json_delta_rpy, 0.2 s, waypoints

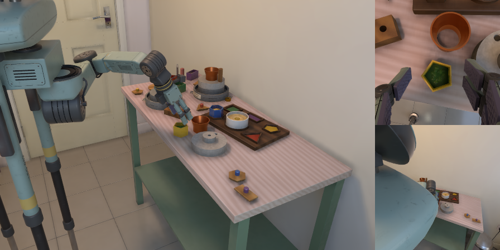R 599 161 87, 38 21 -90, 49 -87 0, 75. Base. Camera 471 -943 650, 12 87 -48, 99 -14 0

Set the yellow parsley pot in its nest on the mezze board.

{"arm": {"position": {"x": -0.8, "y": -0.3, "z": -4.1}, "rotation": {"roll": -0.2, "pitch": 0.2, "yaw": 0.3}}, "base": {"forward": 0.0, "left": 0.1, "turn_left": 0.0}}
